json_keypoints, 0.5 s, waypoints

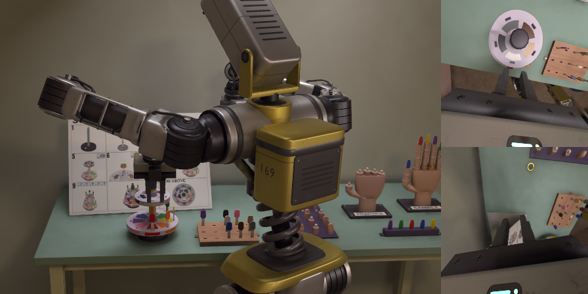R 500 -260 232, 0 0 -100, -98 20 0, 24. L 366 107 144, 15 -9 -98, -50 -87 1, 24. Base. Camera -931 851 774, 76 -57 -31, -59 -81 3
{"right": {"points": [499.8, -259.5, 352.4, 521.1, -264.2, 232.4, 478.2, -255.4, 232.5]}, "left": {"points": [347.9, 118.0, 261.7, 354.9, 87.7, 143.7, 376.8, 125.7, 143.4]}, "base": [0.0, 0.0, 0.000]}

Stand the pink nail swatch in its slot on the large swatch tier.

{"right": {"points": [499.9, -259.5, 351.9, 521.2, -264.2, 231.9, 478.3, -255.4, 231.9]}, "left": {"points": [326.7, 11.2, 276.5, 333.4, -18.8, 158.5, 355.3, 19.1, 158.2]}, "base": [-0.1, 0.0, 0.000]}
